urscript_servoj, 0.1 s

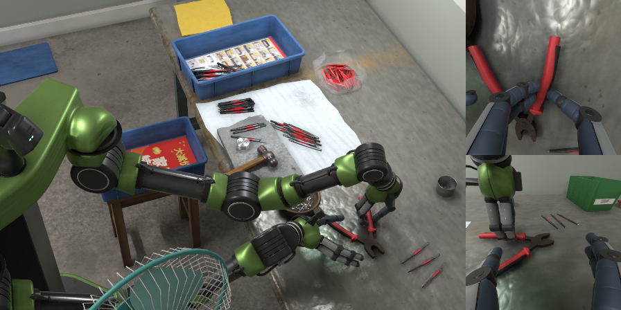R joints -41 56 66 37 -62 65, 706 366 63, 79 50 -36, 57 -81 12, 126, tips 0 -75 146, 12 74 147, -12 74 147. L joints 21 70 54 -12 -94 -164, 733 489 19, -13 -8 -99, 74 65 -15, 11, tips 0 13 145, 12 -12 146, -12 -17 146. Torso joints 166. Camera 922 -712 1481, -31 62 -72, 90 44 0
servoj([-0.7074, 0.9688, 1.1560, 0.6476, -1.0865, 1.1382]) # right
rq_move(0) # right
set_thumb([0.000, -0.075, 0.146]) # right
set_index([0.012, 0.074, 0.147]) # right
set_middle([-0.012, 0.074, 0.147]) # right
servoj([0.3640, 1.2178, 0.9443, -0.2030, -1.6430, -2.8617]) # left
rq_move(233) # left
set_thumb([0.000, 0.013, 0.145]) # left
set_index([0.012, -0.012, 0.146]) # left
set_middle([-0.012, -0.017, 0.146]) # left
set_torso([0.166])

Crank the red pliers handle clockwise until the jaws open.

servoj([0.3803, 1.2552, 0.8579, -0.2072, -1.5493, -2.8533]) # left
rq_move(255) # left
set_thumb([0.000, 0.002, 0.140]) # left
set_index([0.012, -0.002, 0.143]) # left
set_middle([-0.012, -0.007, 0.143]) # left
